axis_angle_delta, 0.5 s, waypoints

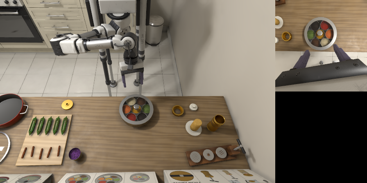R 614 65 184, 36 6 -93, 17 -99 0, 80. Base. Camera 1132 40 883, -55 5 -83, 6 100 2

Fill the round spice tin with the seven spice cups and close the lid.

done
